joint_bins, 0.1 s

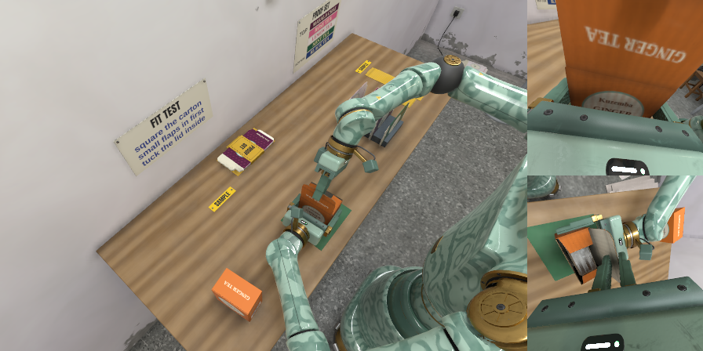R joints 99 6 -90 84 -96 70 -129, 462 139 178, -6 54 -84, -5 84 54, 14. L joints 45 48 -60 93 157 -54 99, 464 98 66, 7 -98 -18, -100 -7 1, 103. Torso joints 318. Base. Camera 320 523 847, 36 -42 -83, -76 -65 0

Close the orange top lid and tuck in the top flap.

114 136 136 134 130 111 126 31 128 128 128 128 128 128 128 230 128 128 128 128
